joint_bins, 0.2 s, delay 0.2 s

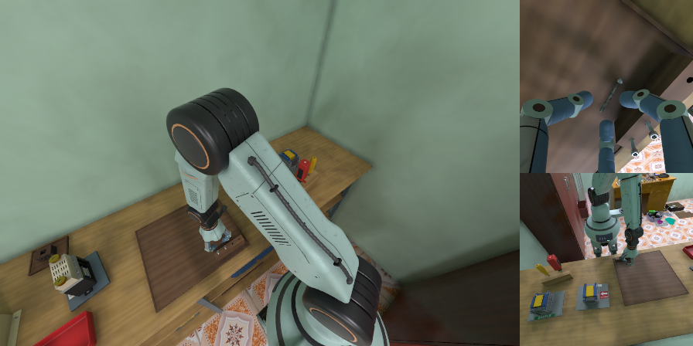R joints -20 37 123 -5 16 -157, 370 143 46, 0 0 -100, -100 -4 0, 36, tips 0 -26 146, 22 13 147, -23 13 147. Torso joints 316. Base. Camera 34 164 768, 55 -39 -73, -58 -82 0

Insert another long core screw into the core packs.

128 132 127 127 125 129 66 128 128 128 128 128 128 128 128 128 128 128 128 128
